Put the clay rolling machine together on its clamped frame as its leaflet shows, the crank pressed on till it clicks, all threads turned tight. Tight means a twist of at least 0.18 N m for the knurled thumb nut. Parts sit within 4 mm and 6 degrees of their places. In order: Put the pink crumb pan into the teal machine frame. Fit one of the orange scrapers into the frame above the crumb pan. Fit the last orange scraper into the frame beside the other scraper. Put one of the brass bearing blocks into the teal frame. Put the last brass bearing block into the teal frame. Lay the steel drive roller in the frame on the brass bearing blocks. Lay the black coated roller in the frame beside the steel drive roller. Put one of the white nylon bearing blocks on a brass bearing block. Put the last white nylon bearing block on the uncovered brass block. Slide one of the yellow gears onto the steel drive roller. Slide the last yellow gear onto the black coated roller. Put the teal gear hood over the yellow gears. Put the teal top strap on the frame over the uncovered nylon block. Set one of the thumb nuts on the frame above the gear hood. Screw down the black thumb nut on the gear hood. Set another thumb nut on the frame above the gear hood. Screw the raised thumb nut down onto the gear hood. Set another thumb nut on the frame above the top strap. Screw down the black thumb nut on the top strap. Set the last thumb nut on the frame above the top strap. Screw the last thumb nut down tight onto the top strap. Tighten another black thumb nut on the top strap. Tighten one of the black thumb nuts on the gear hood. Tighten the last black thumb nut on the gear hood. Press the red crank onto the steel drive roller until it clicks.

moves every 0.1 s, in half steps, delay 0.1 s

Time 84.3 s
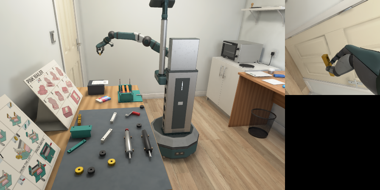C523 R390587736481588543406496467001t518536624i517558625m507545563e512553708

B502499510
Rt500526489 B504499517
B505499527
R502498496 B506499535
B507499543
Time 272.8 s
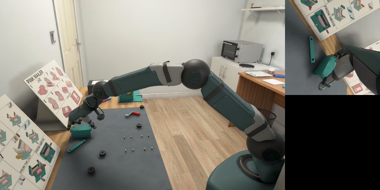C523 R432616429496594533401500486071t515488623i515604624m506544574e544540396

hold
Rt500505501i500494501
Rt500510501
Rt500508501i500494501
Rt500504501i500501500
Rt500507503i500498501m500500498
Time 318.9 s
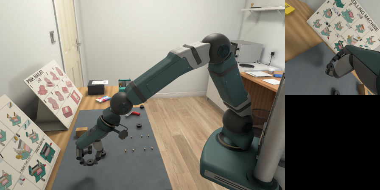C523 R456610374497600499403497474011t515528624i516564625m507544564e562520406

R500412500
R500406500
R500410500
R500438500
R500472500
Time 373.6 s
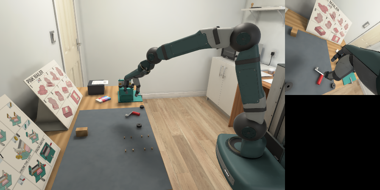C523 R488590469498600502413497549027t515518624i515576625m506543574e588513417

R535570421499490502500
R535576426497490501500
R533574434498490499500
R521550455
R508522479500496500500
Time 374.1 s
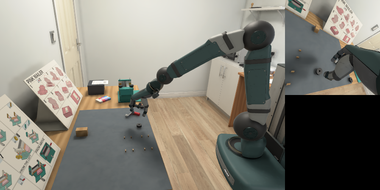C523 R497609450497600501409497540027t515518624i515576625m506543574e596511411

R502506492
hold
hold
hold
hold
R499524502
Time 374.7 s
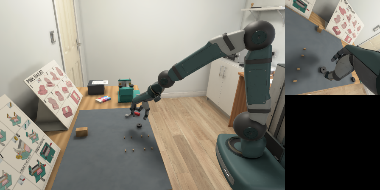C523 R498610449497600501408496539027t515518624i515576625m506543574e596511411

R497546501498500499500
R497548501
R500534500
R502528501500500500500
R500526500
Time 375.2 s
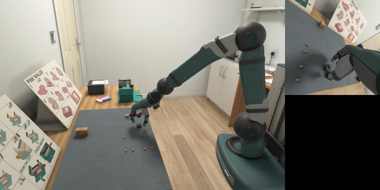C523 R497619449497600501408497540027t515518624i515576625m506543574e590512413

R500518500
hold
hold
Rt500506500i500494500
Rt500512500i500488500
hold
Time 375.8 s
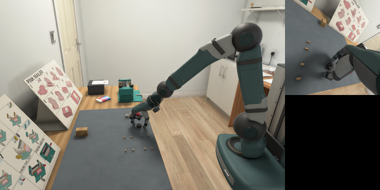C523 R497622449497600501408497540026t515518624i515575625m506543574e588513414

Rt500511500i501488500
Rt500501500i500498500
Rt500505498i501493498m500500498
Rt501511496i501488496m500500497
Rt502514495i502486495
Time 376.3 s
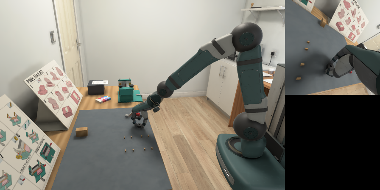C523 R497622449497600501408497540011t515528624i516565626m506544574e588513414

Rt502515496i502486496m500500497
Rm500500497
Rm500500497
Rm500500497
hold
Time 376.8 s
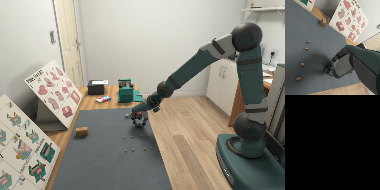C523 R497622449497600501408497540009t515530624i516563625m506544569e588513414

R500494500i502486495m500500497
R500472500
R499448502m500500497
R499436502
R500432500m500501497
R500422500
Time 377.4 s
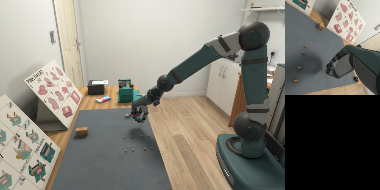C523 R497613449497600501408497540009t515529624i516563625m507544565e594512412

R500412500
R500406500
R500410500
R500438500
R499472502
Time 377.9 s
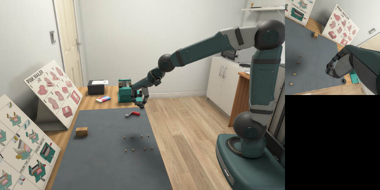C523 R497590449497600501408497540010t515529624i516563625m507545563e604510407

R497492501
R500498500
hold
hold
hold
B500500498
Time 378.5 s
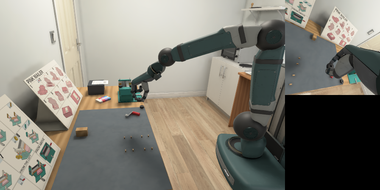C523 R497587449497600501408497540010t515529624i516563625m507545563e605510407

B499500492
B497500483
B495500473
R501500503 B493500465
B492500457
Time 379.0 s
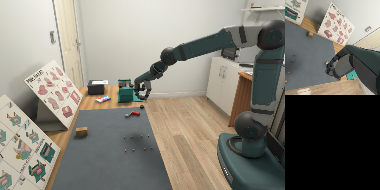C523 R502587456498600501411497545010t515529624i516563625m507545563e606510408

B490500449
B489501442
B488501435
B488501431
B486501426
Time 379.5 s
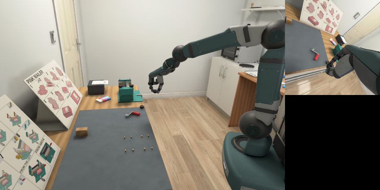C523 R520587479498600502422497563010t515529624i516563625m507545563e612510410

R502500501 B485501422
R504498502500502500500 B485501419
B485501417
R499500502500500500500 B485501416
R500500500 B484501417
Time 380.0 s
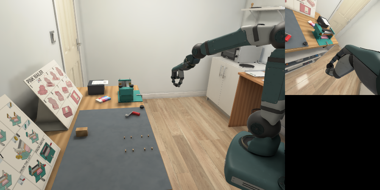C523 R555587504498600502444497583010t515529624i516563625m507545563e621510411

B485501418
B485501420
B486501423
B486501427
B488501432
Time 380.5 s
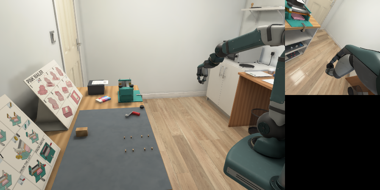C523 R598587519499600503473497596010t515529624i516563625m507545563e633510409

R500500500 B489501439
B490501445
B491501452
R500500500 B492501460
B494501469
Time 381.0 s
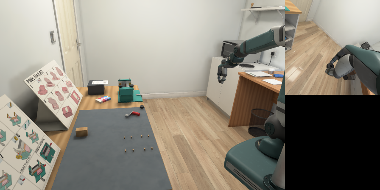C523 R626587520500600503493497600010t515529624i516563625m507545563e638510406

B496501478
R498500499 B498500486
hold
B507500499
B518500501
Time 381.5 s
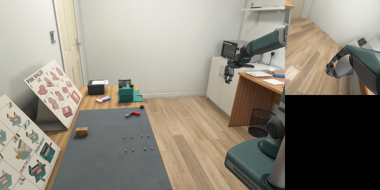C523 R632587520500600503497497600010t515529624i516563625m507545563e640510405

B530500500
B541500498
B550500498
B557500498
B562500499
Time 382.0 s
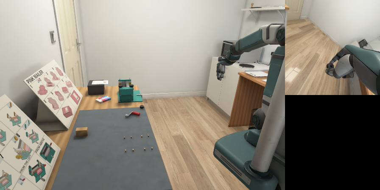C523 R623587542500600503497497600010t515529624i516563625m507545563e631510427

B566500499
B567500499
B565500499
B561500500
B555500500
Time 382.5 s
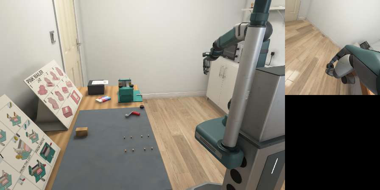C523 R612587571500600503497497600010t515529624i516563625m507545563e621510453

B547500500
B537500500
B526500500
B514500500
hold
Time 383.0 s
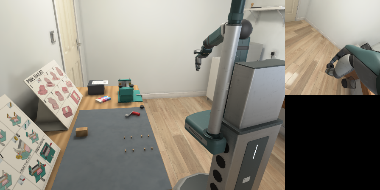C523 R605587591500600502498498600010t515529624i516563625m507545563e612510475

hold
Rt503515496i502487496
hold
hold
hold
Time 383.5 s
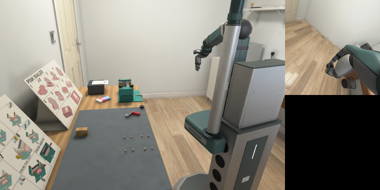C523 R605587590500600503497497600009t517529624i516563625m507545563e612510475

R457500515500490500500
R415500531500480500500
R395500539500476500500
R392500538500478500500
R390500532500478500500
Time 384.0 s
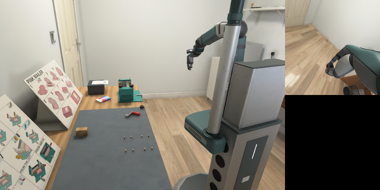C523 R589587596500600502484498599009t517529624i516563625m507545563e611511482

R389500530500478500500
R387498520502480501500
R385498515501480503500
R384498508502480501500
R384500503502478501500
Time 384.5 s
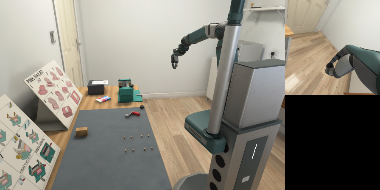C523 R561587603499600502466498594009t517529624i516563625m507545563e605514494

R384500499500480500500
R384500494500480500500t500514496
R384500488502480501500
R388500481501480503500
R389498472499482502500
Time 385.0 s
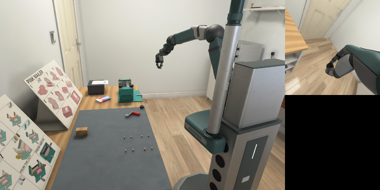C523 R531587602500600502448498586009t516530624i516563625m507545563e595518503

R391500469499482502500
R390500466500480500500
R391500464502480501500
R395500460500482500500
R398500454499482502500
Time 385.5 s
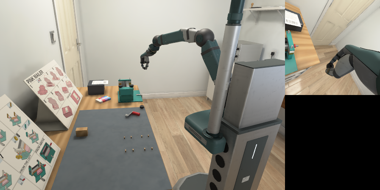C523 R503587594499600502434498575009t516530624i516563625m507545563e584523507

R401500447499482502500
R403500439499482502500
R406498436500482500500
R408500437500482500500
R408500437501482503500
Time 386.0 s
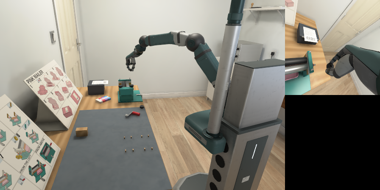C523 R475587578500600501421499562009t516530624i516563625m507545563e569531507

R412504439501484503500
R433524453500488500500
R461544471500494500500
R484538486
R496520494
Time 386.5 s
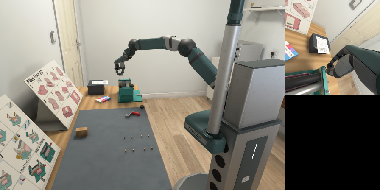C523 R460593568499600501416498554009t516530624i516563625m507545563e561536506

R498506499500500500500
R498502499
hold
hold
hold
hold
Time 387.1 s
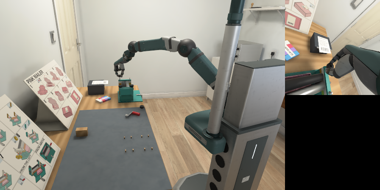C523 R460594568499600501416498554009t516530624i516563625m507545563e561536506

R501504503
R501508503
R501512503
R502512501
R502510501
R500508500501500503500
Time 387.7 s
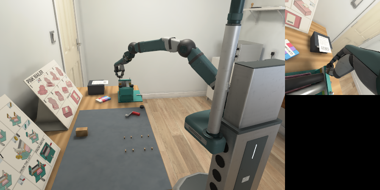C523 R460597568499600501416498554009t516530624i516563625m507545563e561537506

hold
R500502500500500500500
hold
hold
hold
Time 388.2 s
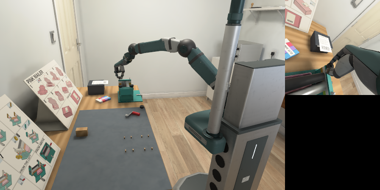C523 R460598568498600502416498554009t516530624i516563625m507545563e561537506

R501504498
R500508500
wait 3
Rt502511497i501490497
R500500500t500504499i500496499
R502498501498502499500t500499500i500501500
Rt500497500i500503500
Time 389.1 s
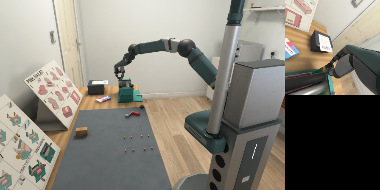C523 R460599568498600501416498555010t515529624i515564625m507545563e561537506

R501498503499500497500t500495500i500505500
R502498501499500497500i500504500
R502498501m500500502
Ri500502500m500499506
Rt500499500
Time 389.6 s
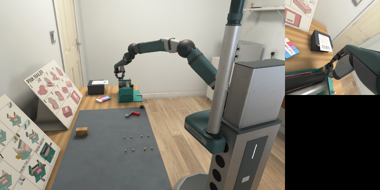C523 R461598568500600500417500555018t515524624i515569625m507545564e560537507

Rm500500506
Ri500501500m500500506
Rm500500502
R498500499m500500504
R487500485500498500500t501506499i501493499m500500501
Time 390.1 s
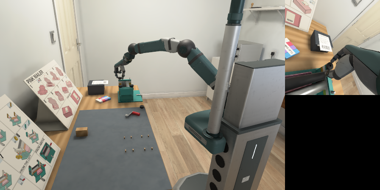C523 R461598568500600500417500555019t515523624i515571625m507544572e560537507

R481500474500496500500t500500501i500499500m500500502
R510500483500498500500t501510498i501490498m500500499
R547500504500504500500t499498501i499502501m500500501
R554498521500508500500
R542500533498508499500t499495501
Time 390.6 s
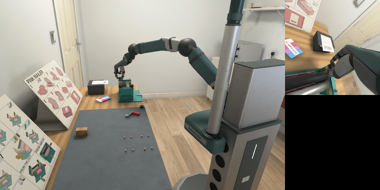C523 R463598566499600501416499555017t515528624i516577626m507544573e564533505

R514502535i499488498
R479500526t500499500i500489498
R448502511500496500500i500497499
R438502495500494500500i501500500
R445500476500492500500
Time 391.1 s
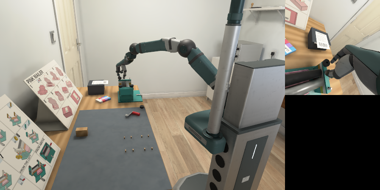C523 R461598572500600500418500557016t515524624i515568625m507544574e560538508

R460500468500492500500
R488500468t509514499i500501500
R524502478t506515498
R555498491501504503500t502506499
R565498506501506503500t499500500
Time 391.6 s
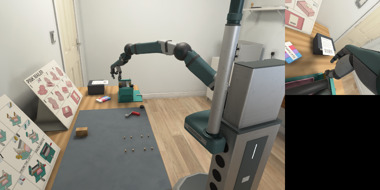C523 R456599565501600500415501553016t516525624i516569625m507544574e557540507

R556500522500508500500t498497501
R540500532499508497500i499494500
R511502534i499487499
R477500525i501488499
R448502511500498500500i500497500
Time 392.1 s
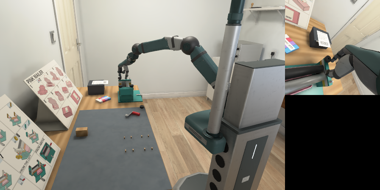C523 R466598571500600500418500557017t515524625i515570625m507544574e562536507

R438500495500494500500i500501500
R446500479500492500500
R460500468500492500500
R489500466t508514499
R522502477t506515498
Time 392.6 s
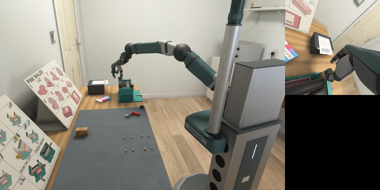C523 R454598568501600500415501553028t512513625i515569625m507544574e555543509

R553498491501504503500t502506499
R565498506499506502500t499500500
R556500522500508500500
R540502532498508499500i500494499
R513502533t499498500i500487499
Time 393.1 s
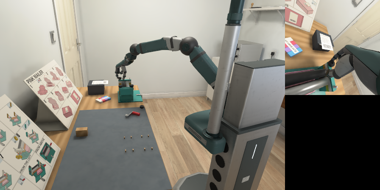C523 R465599568499600500417499556021t516526624i514579626m507544574e565533505

R477500525i501489499
R447502510501496498500t500499500i500497500
R436502495500492500500i500501500
R446500479500492500500
R462500469500494500500t505506500
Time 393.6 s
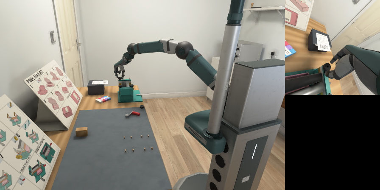C523 R457599571500600500416501555026t509515625i515568625m507544574e556543509

R488500468501496503500t508514499
R522502477t505515499
R553498490500504500500t501505499
R565498506500506500500t499500500
R556500522500508500500
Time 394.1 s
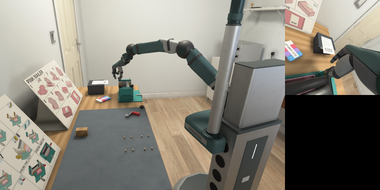C523 R461599565500600500416500554015t517527624i515570625m507544574e562534505

R542502533498508499500
R512502532i500487499
R477500525i501489499
R447502510500496500500i500497499
R436502495500494500500t500499500i500501500
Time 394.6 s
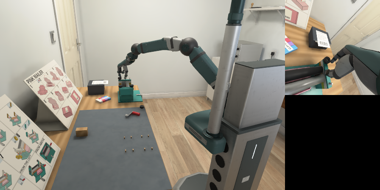C523 R465599571500600500418500558016t515525624i515568625m507544574e562536507

R446500479500492500500
R462500469502492501500t505506500
R488500468t507514499
R522500477t504515499
R553498491499504502500t501505499
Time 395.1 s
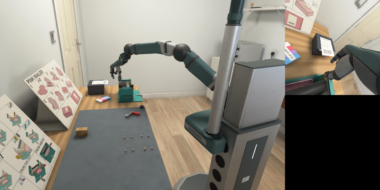C523 R454599566500600500415500553020t515521625i515569625m507544574e556542508

R565498506500508500500t499500500
R556500522500508500500
R540502532499508497500t499498500
R512502532i500488499
R477500525i501489499
